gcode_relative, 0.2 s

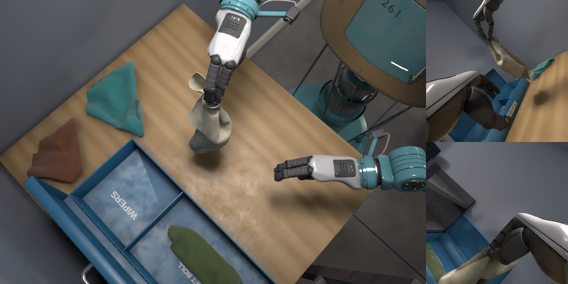R 532 -144 1216, 60 24 -76, 71 29 64, 0, tips 15 31 124, 18 45 123, 5 46 125. L 482 37 1022, 41 -40 -82, -58 58 -57, 56, tips 15 -11 124, 21 -82 126, 4 -82 125. Base. Camera 716 22 1773, -21 -20 -96, -70 72 1

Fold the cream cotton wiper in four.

T2 G91 G1 X0.0 Y0.0 Z0.0 A0.0 B0.0 C0.0 S56.8
